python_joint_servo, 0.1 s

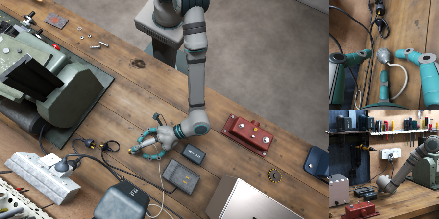R joints 46 31 34 79 -81 65 -40, 277 -650 34, -56 -72 -42, 26 33 -91, 64, tips 0 -43 179, 35 21 179, -35 20 179. Camera 394 -645 867, -14 23 -96, 85 53 0
arm.servo_j([0.807, 0.549, 0.586, 1.374, -1.414, 1.142, -0.698])
arm.gripper.move(0.064)
arm.move_thumb(0.000, -0.043, 0.179)
arm.move_index(0.035, 0.021, 0.179)
arm.move_middle(-0.035, 0.020, 0.179)

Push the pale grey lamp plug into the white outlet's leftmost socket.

arm.servo_j([0.808, 0.555, 0.586, 1.370, -1.415, 1.138, -0.695])
arm.move_index(0.035, 0.022, 0.179)
arm.move_middle(-0.036, 0.022, 0.180)
